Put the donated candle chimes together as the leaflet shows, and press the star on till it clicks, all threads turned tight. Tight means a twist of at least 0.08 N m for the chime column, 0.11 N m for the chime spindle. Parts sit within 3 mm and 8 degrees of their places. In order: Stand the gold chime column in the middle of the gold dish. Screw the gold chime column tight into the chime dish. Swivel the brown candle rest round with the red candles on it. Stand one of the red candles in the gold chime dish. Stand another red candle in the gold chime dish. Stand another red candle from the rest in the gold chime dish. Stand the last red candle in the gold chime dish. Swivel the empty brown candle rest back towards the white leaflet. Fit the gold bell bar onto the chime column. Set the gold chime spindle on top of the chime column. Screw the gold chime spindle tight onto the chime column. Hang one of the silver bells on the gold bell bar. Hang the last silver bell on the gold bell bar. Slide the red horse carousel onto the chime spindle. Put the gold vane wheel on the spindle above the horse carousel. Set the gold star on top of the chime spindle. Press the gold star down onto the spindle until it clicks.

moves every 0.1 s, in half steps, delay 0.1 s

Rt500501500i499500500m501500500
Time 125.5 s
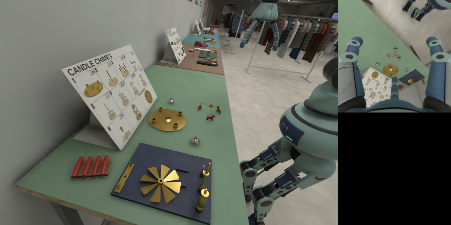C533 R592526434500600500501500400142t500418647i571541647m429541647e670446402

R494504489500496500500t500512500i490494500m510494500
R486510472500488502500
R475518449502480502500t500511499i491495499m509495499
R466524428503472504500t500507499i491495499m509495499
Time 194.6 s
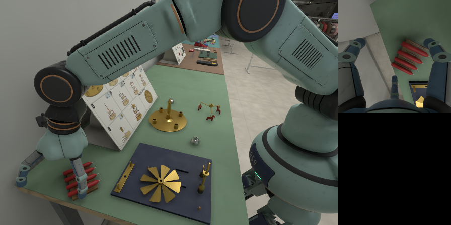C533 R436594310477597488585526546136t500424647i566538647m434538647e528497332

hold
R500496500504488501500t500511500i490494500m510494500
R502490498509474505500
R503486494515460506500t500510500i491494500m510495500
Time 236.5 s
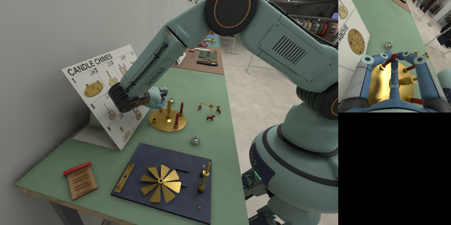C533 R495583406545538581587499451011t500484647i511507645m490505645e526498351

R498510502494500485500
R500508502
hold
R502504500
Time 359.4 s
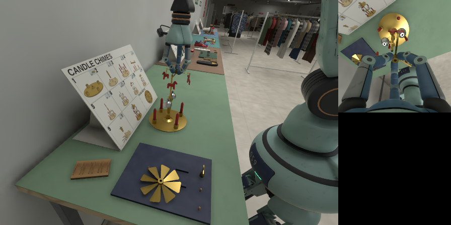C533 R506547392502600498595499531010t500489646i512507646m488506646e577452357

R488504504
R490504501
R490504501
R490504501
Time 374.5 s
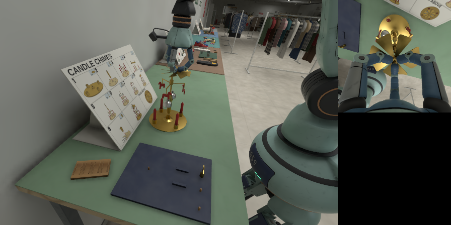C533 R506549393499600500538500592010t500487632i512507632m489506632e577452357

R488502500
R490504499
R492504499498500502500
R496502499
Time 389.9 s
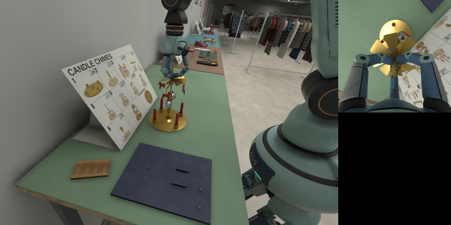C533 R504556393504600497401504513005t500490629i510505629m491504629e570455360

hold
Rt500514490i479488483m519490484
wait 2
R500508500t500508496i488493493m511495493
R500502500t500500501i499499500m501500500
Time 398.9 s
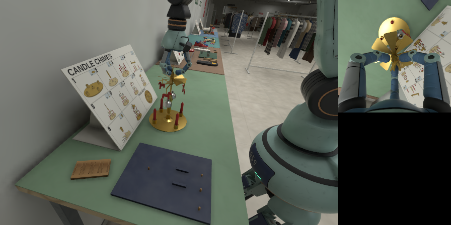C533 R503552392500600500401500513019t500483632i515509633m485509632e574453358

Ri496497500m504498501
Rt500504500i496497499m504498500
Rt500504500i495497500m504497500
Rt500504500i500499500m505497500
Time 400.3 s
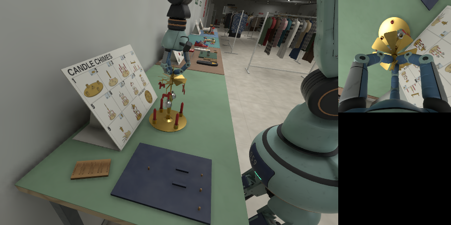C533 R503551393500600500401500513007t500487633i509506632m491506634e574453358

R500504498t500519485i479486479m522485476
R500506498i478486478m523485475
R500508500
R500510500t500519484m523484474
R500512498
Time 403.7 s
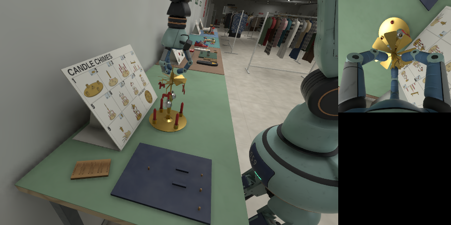C533 R503547392500600500401500513033t500475633i521513633m479512633e576453357

R529434516t500494500i505502500m495503500
R561446534t500492501i508504501m492504501
R588462550i507504501m493504501
R590472552500500498500
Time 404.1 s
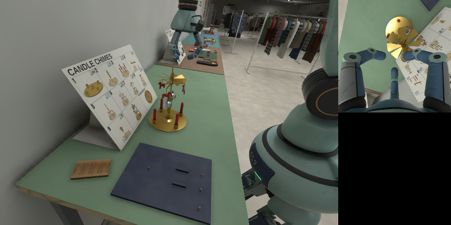C533 R513537398499600500401499513044t500469634i526515633m474515633e582450356

R579478543
R559486532
R540490523
R520494511
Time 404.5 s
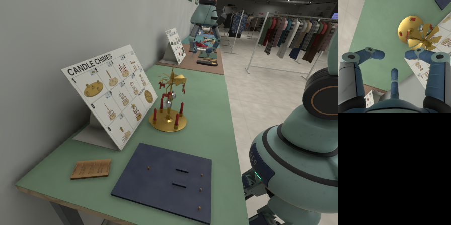C533 R528532406500600499401500513049t500467634i528516634m472516634e591447352

R506498503
hold
hold
hold
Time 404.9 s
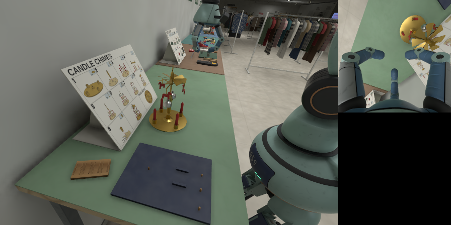C533 R530532407500600500401500513049t500467634i528516634m472516634e592447352

hold
hold
hold
hold
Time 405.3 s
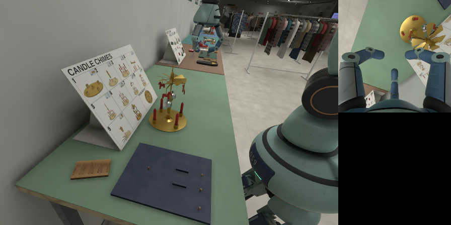C533 R530532407500600500401500513049t500467634i528516634m472516634e592447352

hold
hold
hold
hold
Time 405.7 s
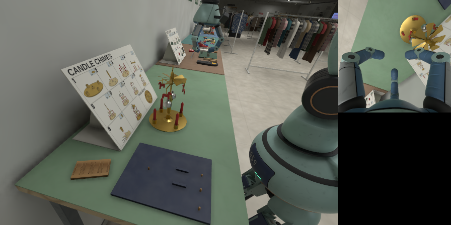C533 R530532407500600500401500513049t500467634i528516634m472516634e592447352

done
